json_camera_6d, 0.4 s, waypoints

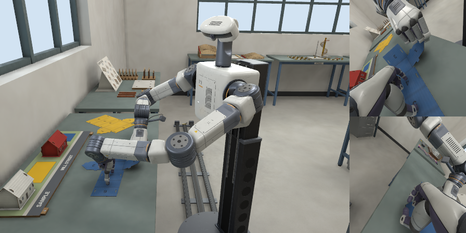R -149 195 1236, -2 95 32, -2 32 -95, 6, tips 19 31 107, 18 61 108, 6 43 74, -10 40 66, -21 39 60. L -279 259 1153, -2 93 36, -1 36 -93, 48, tips 14 -4 123, 14 -89 124, 6 -44 74, -10 -40 66, -21 -39 60. Base. Camera 673, 2 -93 -36
{"right": {"position": [-0.149, 0.195, 1.236], "rotation": [1.000, 0.028, -0.009, -0.018, 0.317, -0.948], "gripper": 0.006, "thumb": [0.019, 0.031, 0.107], "index": [0.018, 0.061, 0.108], "middle": [0.006, 0.043, 0.074], "ring": [-0.010, 0.040, 0.066], "little": [-0.021, 0.039, 0.060]}, "left": {"position": [-0.279, 0.259, 1.153], "rotation": [1.000, 0.025, 0.003, -0.006, 0.356, -0.935], "gripper": 0.048, "thumb": [0.014, -0.004, 0.123], "index": [0.014, -0.089, 0.124], "middle": [0.006, -0.044, 0.074], "ring": [-0.010, -0.040, 0.066], "little": [-0.021, -0.039, 0.060]}, "base": [0.000, 0.000, 0.000]}

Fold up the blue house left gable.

{"right": {"position": [-0.202, 0.160, 1.223], "rotation": [1.000, 0.023, -0.002, -0.010, 0.319, -0.948], "gripper": 0.002, "thumb": [0.014, 0.035, 0.106], "index": [0.018, 0.061, 0.108], "middle": [0.006, 0.044, 0.075], "ring": [-0.010, 0.039, 0.066], "little": [-0.020, 0.039, 0.059]}, "left": {"position": [-0.278, 0.270, 1.157], "rotation": [1.000, 0.021, -0.015, -0.022, 0.357, -0.934], "gripper": 0.045, "thumb": [0.012, -0.005, 0.123], "index": [0.016, -0.087, 0.125], "middle": [0.006, -0.044, 0.074], "ring": [-0.010, -0.040, 0.066], "little": [-0.022, -0.039, 0.059]}, "base": [0.000, 0.000, 0.001]}
